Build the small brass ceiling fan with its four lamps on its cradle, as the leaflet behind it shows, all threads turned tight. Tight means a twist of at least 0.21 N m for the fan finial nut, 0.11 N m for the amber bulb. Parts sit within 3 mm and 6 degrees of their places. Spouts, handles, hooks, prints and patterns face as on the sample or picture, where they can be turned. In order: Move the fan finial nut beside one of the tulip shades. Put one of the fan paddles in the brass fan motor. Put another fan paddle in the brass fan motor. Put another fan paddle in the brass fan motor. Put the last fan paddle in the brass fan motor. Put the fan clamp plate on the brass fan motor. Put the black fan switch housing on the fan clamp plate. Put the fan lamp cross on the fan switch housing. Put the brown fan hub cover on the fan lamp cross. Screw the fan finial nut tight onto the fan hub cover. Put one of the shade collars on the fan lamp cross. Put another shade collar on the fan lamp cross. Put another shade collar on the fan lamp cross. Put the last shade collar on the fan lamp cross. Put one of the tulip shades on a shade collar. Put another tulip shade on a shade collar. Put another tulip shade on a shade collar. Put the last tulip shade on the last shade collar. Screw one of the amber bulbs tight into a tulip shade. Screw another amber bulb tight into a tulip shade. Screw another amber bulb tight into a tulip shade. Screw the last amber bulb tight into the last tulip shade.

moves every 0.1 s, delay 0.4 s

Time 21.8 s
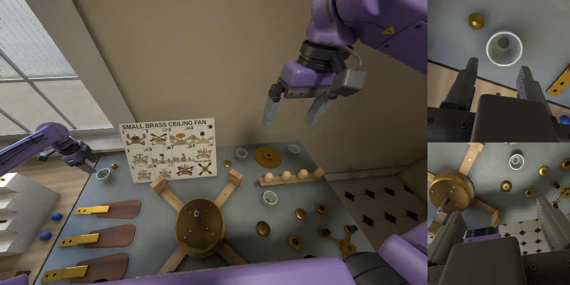C548 R545557316500600500600500510094e612532274 L360645338503600501526501404053e374569258

hold
hold
B497500500
B488500500
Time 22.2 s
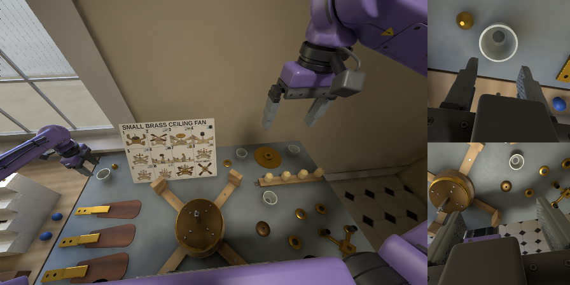C548 R545558316500600500600500510094e612532274 L360647337500600500511500401053e373571256

B476500500
B462500500
B451500500
B441500500
B435500500
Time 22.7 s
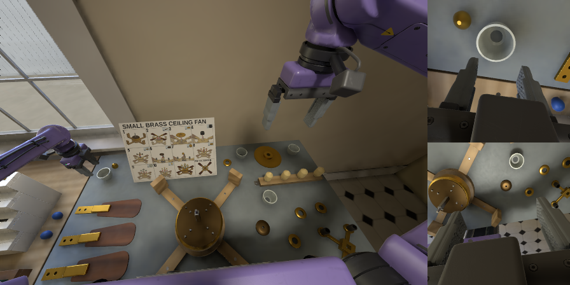C549 R545558316500600499600500510094e612532274 L360647336500600499511499401053e373571256

B432500500
B431500500
B433500500
B438500500
